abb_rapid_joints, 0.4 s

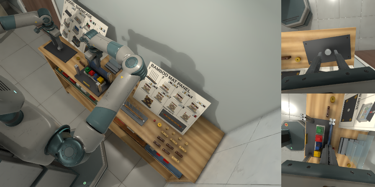R joints 104 8 -106 91 -76 76 -1, 584 53 126, 0 0 -100, 99 -17 0, 2. L joints 83 61 -87 95 -94 87 -151, 606 436 59, -1 0 -100, 10 100 0, 50. Torso joints 630. Base. Camera 73 -467 1141, 42 15 -89, 50 -86 9
T_ROB_R: MoveAbsJ [104.2,7.6,-106.3,90.8,-76.0,75.9,-0.6], vmax, fine, tool0;
T_ROB_R: g_MoveTo 1.9;
T_ROB_L: MoveAbsJ [83.4,60.6,-87.3,94.9,-93.6,87.4,-151.2], vmax, fine, tool0;
T_ROB_L: g_MoveTo 49.8;
Set_torso [629.7];
Set_base [0.0,0.0,0.0];

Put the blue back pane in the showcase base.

T_ROB_R: MoveAbsJ [104.1,7.7,-106.4,90.8,-76.0,75.9,-0.7], vmax, fine, tool0;
T_ROB_R: g_MoveTo 16.9;
Set_base [-0.1,0.0,0.0];
